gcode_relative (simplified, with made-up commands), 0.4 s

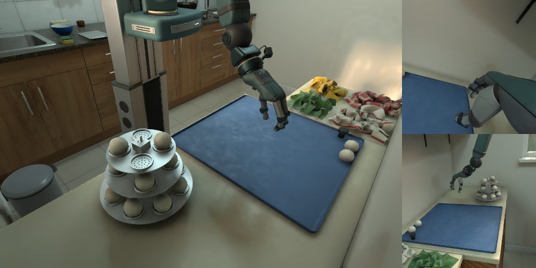R 608 -227 175, 24 9 -97, 77 -62 13, 49, tips 15 15 124, 21 79 126, 4 78 125. Base. Camera 701 -770 494, -40 70 -59, 85 52 3

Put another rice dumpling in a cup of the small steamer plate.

G91 G1 X64.9 Y70.5 Z-9.0 A0.7 B-1.3 C6.8 S48.9
